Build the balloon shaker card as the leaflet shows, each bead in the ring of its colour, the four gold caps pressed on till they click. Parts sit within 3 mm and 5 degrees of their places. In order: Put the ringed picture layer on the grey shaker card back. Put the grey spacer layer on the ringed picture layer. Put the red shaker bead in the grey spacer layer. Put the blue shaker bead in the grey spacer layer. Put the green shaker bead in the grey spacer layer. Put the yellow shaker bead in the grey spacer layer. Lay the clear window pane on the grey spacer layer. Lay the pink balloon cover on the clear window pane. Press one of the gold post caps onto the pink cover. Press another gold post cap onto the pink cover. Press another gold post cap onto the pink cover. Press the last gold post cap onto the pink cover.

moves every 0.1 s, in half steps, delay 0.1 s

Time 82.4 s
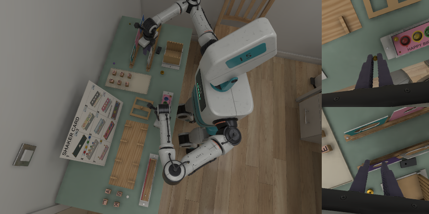C570 R484768448489599510565500576029e554705484 L513785325500600499543501590011e520700253

R444492616511500511500 L528520553
R444492616511500513500 L514522527
R442492615511500513500 L505514510
R442494615509500511500e496494498
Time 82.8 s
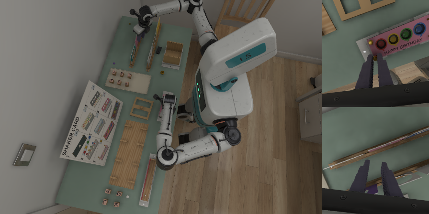C570 R473766474481597516565500576029e557708485 L520789338500600499543500590011e514703266

R442496615509500511500e488490495 L500500500
R442500615511500513500e479488492 L500500500
R442508613511500511500
R442514613509500511500
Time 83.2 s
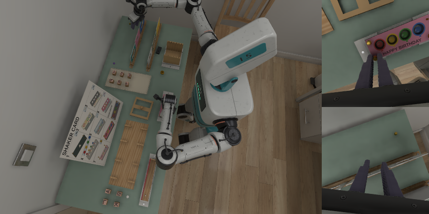C570 R461766500474594522565500576029e554706484 L520790338500600500543500590011e514703266

R444532610509500511500
R449548600509500511500
R457564577507498509500
R469574552505498507500
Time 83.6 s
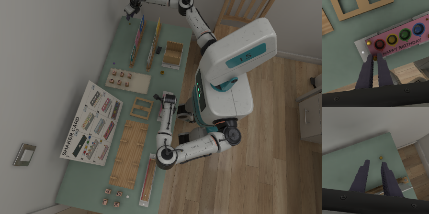C570 R451773524469591527565500576029e542706480 L520790338500600500543500590011e514703266

R482566526506500505500
R489550507
R494526497
hold
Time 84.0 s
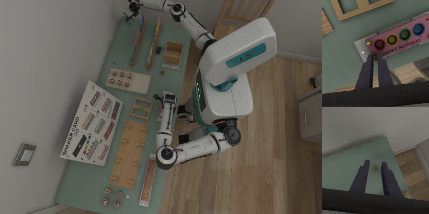C570 R447787532466589529565499576029e534713475 L520790338500600500543500590011e514703266

hold
R498500500500500502500
hold
hold
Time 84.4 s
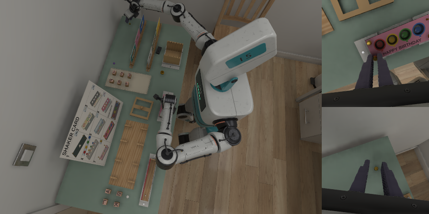C570 R447788531465589529564500576029e535713476 L520790338500600500543500590011e514703266

R500512502 L500502500
R501526506 L500506500
R501530506 L500510500
R502528504 L500510500
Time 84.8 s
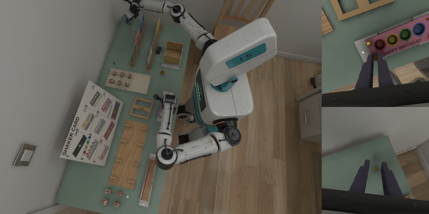C570 R447791532465589529564500576029e534715475 L520790338500600500543500590011e514703266

R500520502 L500510500
R500512500500500500471 L500510500
L500512500
R500502500 L500514500
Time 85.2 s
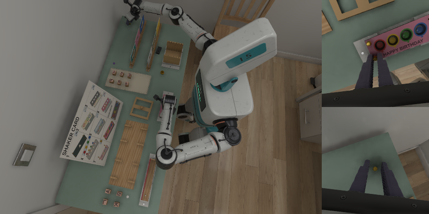C570 R447795532465589529564500576029e533717474 L520792338500600500543500590011e513704266

hold
hold
L500506500
L500500500
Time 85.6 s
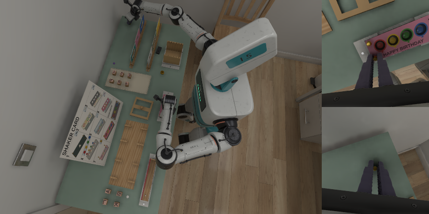C570 R447795532465589529564500576011e533717474 L520792338500600500543500590011e513705266

L500498500
L500494500
hold
hold
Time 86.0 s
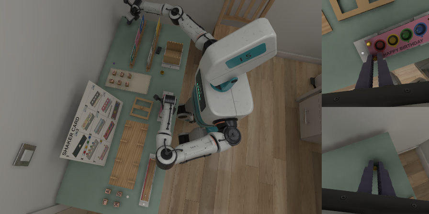C570 R447795533465589529564500576011e533717474 L520791338500600500543500590011e513704266

hold
L500502500
L500506500500500500511
hold
hold
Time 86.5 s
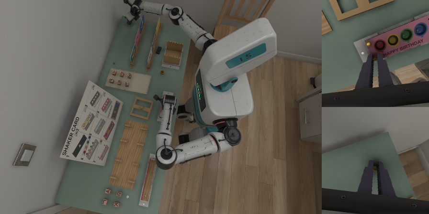C570 R447795533465589529564500576011e533717474 L520792338500600500543500590011e513705266

hold
hold
hold
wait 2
R500488500 L500488500
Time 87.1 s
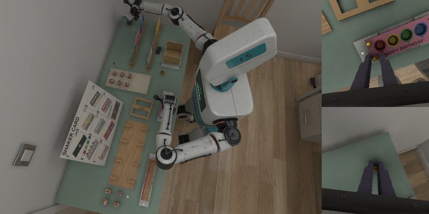C570 R447795533465589529564500576011e533717474 L520792338500600500543500590022e513705266

R500472500500498500500 L500474498
R503446494500492500500 L497458490
R505424484500484500500 L494450477500500500510
R513420461500474500500 L489448461e524468456
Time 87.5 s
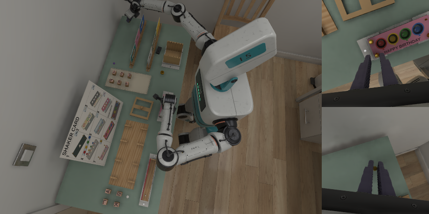C570 R448787532464589528561500579011e535714476 L519785336500600500543500590022e514702264

R524426438500468500500 L484450450e531470446
R533438419498464500500 L483458444e535478445
R541452399498456498500 L485468444
R546466386498448498500 L488484457
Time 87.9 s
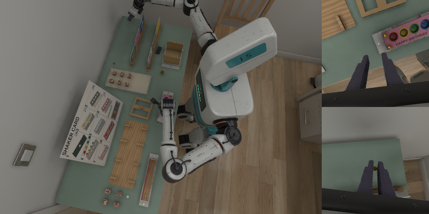C570 R454770513457589517535499594011e557709485 L515774324500600500543500590032e523695250

R549478380498446500500 L492506473
R551488378498442498500 L495512488
R551492376498438498500
R551496374496436498500 L500502500
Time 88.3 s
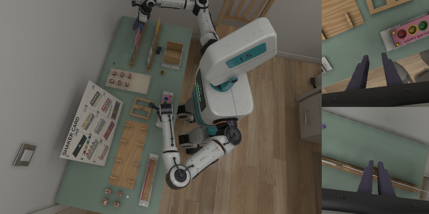C570 R464766490454589500497498600011e568713488 L514775320500600500543500590032e525696247

R553498374496434498500e526518500
R555498376498432498500e518518498
R555498376498432498500
R555498378498432498500
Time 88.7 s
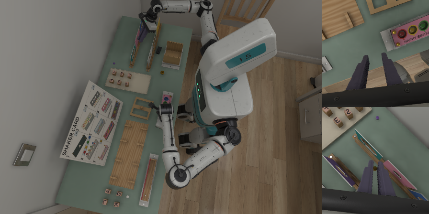C570 R475765463460589478450498586011e575717488 L514775320500600500543500590032e525697247

R557500380498432498500
R559500379498432498500
R559500379498432498500
R559498381498432498500
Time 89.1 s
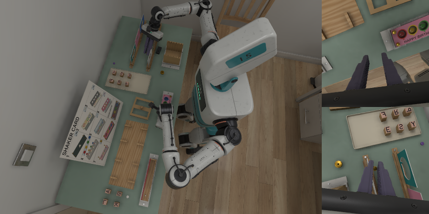C570 R487765436476590462414499551011e573716488 L514775320500600500543500590032e525696247

R561498381498434498500
R560500383498438498500
R558502383498440498500e426462479
R558508385498442498500e416460473
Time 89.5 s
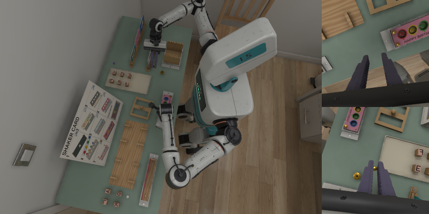C570 R500765410498590456400500503011e562710487 L514775320500600500543500590032e524696247

R558516389498446500500e415458464
R556532390496450500500e408468454
R551544396498454500500e401478441
R544562415498460500500e409494438
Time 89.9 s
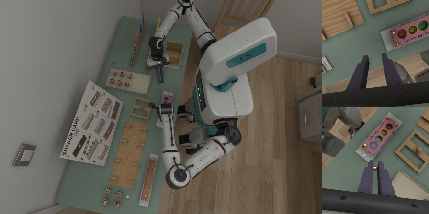C570 R514772382518590460409500459011e536700475 L514775320500600500543500590032e524696247

R531578439498468500500
R517576465498480500500
R505560486498490500500
R500536496498496500500 L500500500
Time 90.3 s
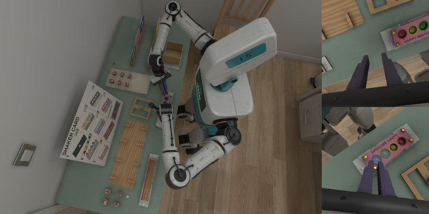C570 R518786373526589463417501444011e525703467 L514775320500600500543500590032e524696247

R500514500
hold
hold
hold
R500504502
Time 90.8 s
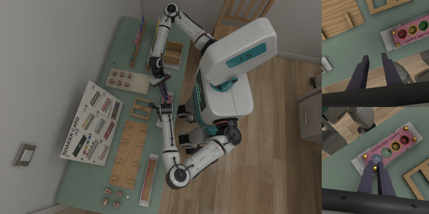C570 R518789373526589463418500443011e524705466 L514775320500600500543500590032e525696247

R502506502
R502508502
R502510500
R500510500
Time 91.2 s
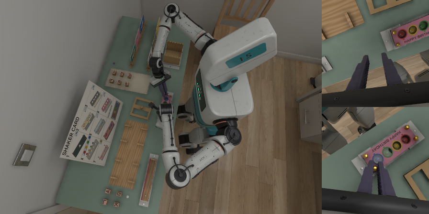C570 R519790374526589463418500443011e524706466 L514775320500600500543500590032e525696247

R500512500
R500514500
R500516500
hold
R500514500
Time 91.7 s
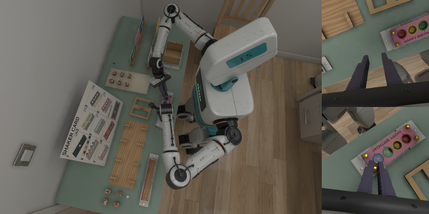C570 R519791374526589462418500443011e524706466 L514775320500600500543500590032e524696247

R500510500
R500504500
R500500500
R500498500
hold
R500498500
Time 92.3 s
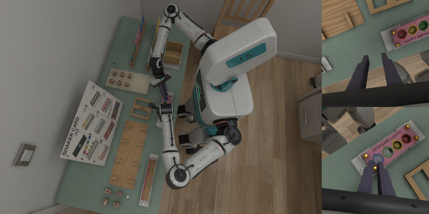C570 R519790374526589463418500443011e524706466 L514775320500600500543500590032e525696247

hold
hold
R500498500
R500496500
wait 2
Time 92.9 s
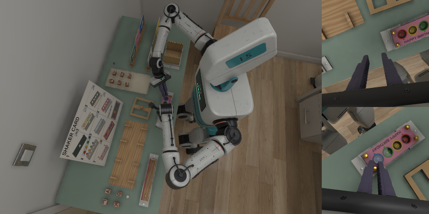C570 R519790374526589463418500443011e524706466 L514775320500600500543500590032e525696247

hold
R500504500
R500508500500500500511
R500508500
hold
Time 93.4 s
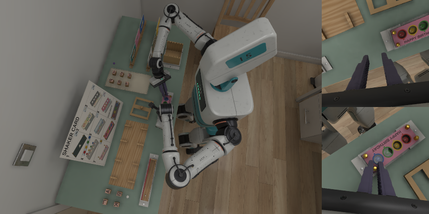C570 R519791374526589463418500443011e524706466 L514775320500600500543500590032e525696247

hold
hold
hold
R500486500
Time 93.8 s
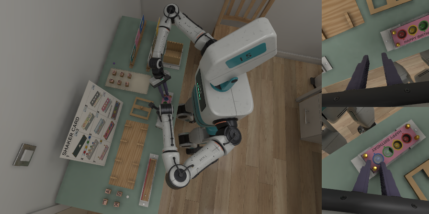C570 R519791374526589463418500443022e523707466 L514775320500600500543500590032e525696247

R500470502e506482503
R497450506e513474509
R495432514e523474516
R487418533e536474525
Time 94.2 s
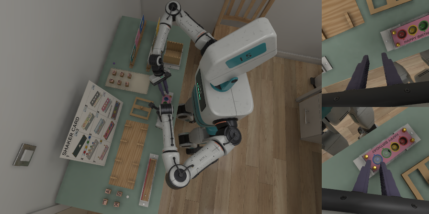C570 R518780375526589463418500443022e527702469 L514775320500600500543500590032e525696247

R480414550500498500540
R479420556500498500540
R479432554500500498540
R484452543500500498540
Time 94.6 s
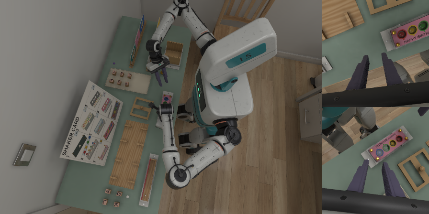C570 R514764386525589462418499443044e535699474 L514775320500600500543500590032e525697247

R490470527500500500540
R495484514502500500540
R498496504502500498540
R498502500500498498540
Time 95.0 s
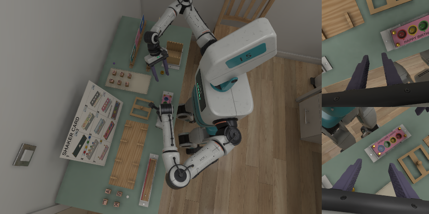C570 R512758391526589463418500443078e539699477 L514775320500600500543500590032e525697247

R500502500500500500539
hold
hold
hold
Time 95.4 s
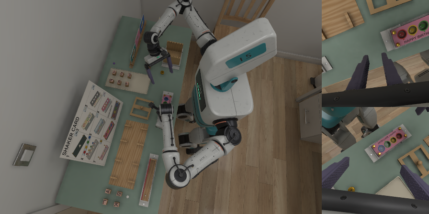C570 R512758391526589463418500443128e539699477 L514775320500600500543500590032e525697247

hold
hold
hold
hold
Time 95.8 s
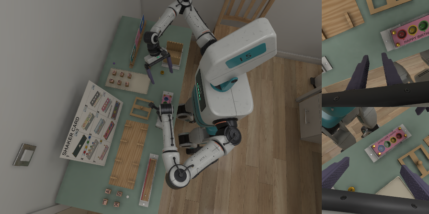C570 R512758391526589463418500443128e539699477 L514775320500600500543500590032e525697247

hold
hold
hold
hold
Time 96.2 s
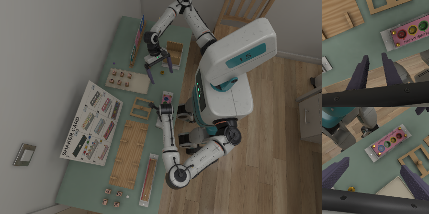C570 R512758391526589463418500443128e539699477 L514775320500600500543500590032e525697247

done
